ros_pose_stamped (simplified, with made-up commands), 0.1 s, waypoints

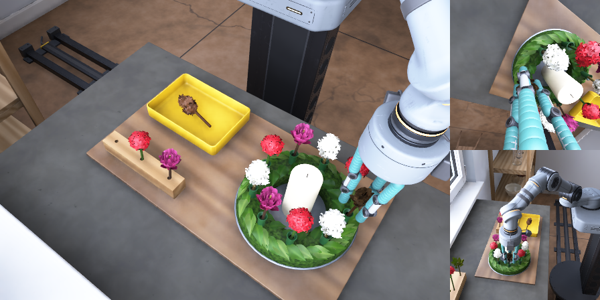R 486 428 118, 3 -4 -100, 93 -36 4, 32. Camera 868 420 681, -48 -34 -81, -59 81 1
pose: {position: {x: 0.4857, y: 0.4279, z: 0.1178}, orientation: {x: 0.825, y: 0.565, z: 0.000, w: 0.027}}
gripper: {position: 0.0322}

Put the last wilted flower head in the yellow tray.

pose: {position: {x: 0.4856, y: 0.4264, z: 0.1755}, orientation: {x: 0.825, y: 0.565, z: -0.002, w: 0.024}}
gripper: {position: 0.0279}
